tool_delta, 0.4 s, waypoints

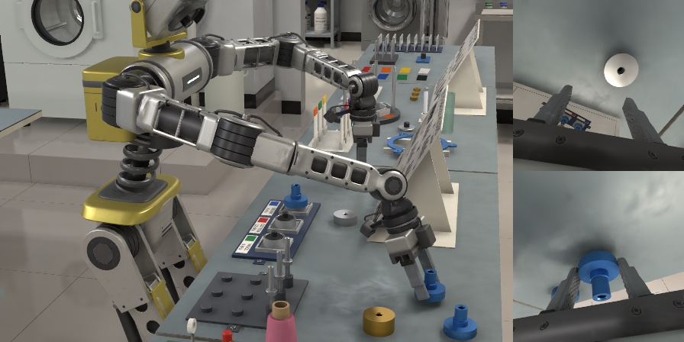R 305 716 1407, 36 91 -19, 48 0 88, 56. L 255 680 2034, 0 100 0, 7 0 100, 76. Base. Camera 1567, -1 32 95, 100 2 0

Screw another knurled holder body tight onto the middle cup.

R606564411500501500494 L500500500 B500500500
